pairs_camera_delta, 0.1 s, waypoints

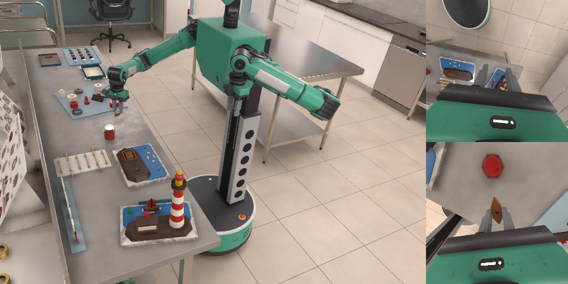R -502 -167 1862, -11 82 56, -96 -23 16, 23. L 80 -127 1397, -10 81 58, 50 54 -67, 40. Base. Camera 1085, 10 -82 -56

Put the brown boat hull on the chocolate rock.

R: position x=+49 y=+37 z=-46 rotation rx=+0.8 ry=-7.7 rz=-5.6 grip=-23 | L: position x=+0 y=-1 z=+0 | base forward=+0 left=+0 turn_left=+0.0
